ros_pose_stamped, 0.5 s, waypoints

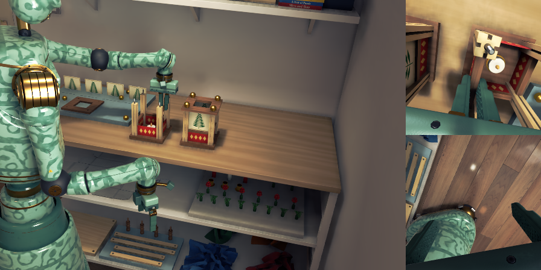R 371 -297 681, 0 0 -100, 0 -100 0, 110. L 591 89 922, 0 1 -100, -78 63 1, 11. Base. Camera -17 -1366 1625, 43 77 -47, 89 -46 6
right_pose: {position: {x: 0.3706, y: -0.2969, z: 0.6806}, orientation: {x: -1.000, y: 0.000, z: 0.000, w: 0.000}}
right_gripper: {position: 0.1100}
left_pose: {position: {x: 0.5913, y: 0.0887, z: 0.9215}, orientation: {x: -0.430, y: 0.903, z: 0.003, w: 0.001}}
left_gripper: {position: 0.0108}
base: {forward: 0.0000, left: 0.0000, turn_left: 0.000}

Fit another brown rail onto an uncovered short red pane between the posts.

right_pose: {position: {x: 0.3706, y: -0.2968, z: 0.6805}, orientation: {x: -1.000, y: 0.000, z: 0.000, w: 0.000}}
left_pose: {position: {x: 0.5911, y: 0.0888, z: 0.8646}, orientation: {x: -0.430, y: 0.903, z: 0.002, w: 0.001}}
left_gripper: {position: 0.0000}
